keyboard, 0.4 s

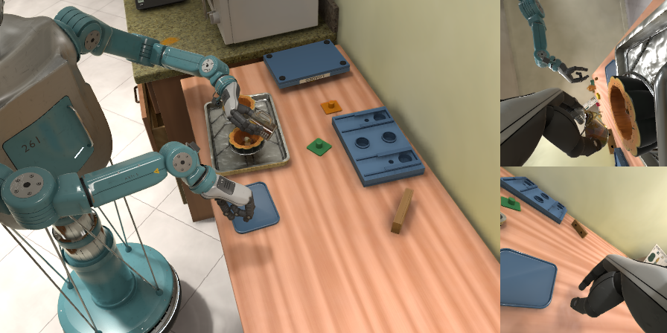R -104 867 663, 0 100 0, 98 0 -20, 9, tips 15 30 125, 15 64 126, 6 43 74. L -52 854 959, 79 49 -36, 24 30 92, 41, tips 17 -16 125, 21 -72 125, 4 -72 126. Base. Camera 969, -6 72 69, 100 9 0

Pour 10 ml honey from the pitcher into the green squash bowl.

L> d1 r5 s1 i5 j11 x15
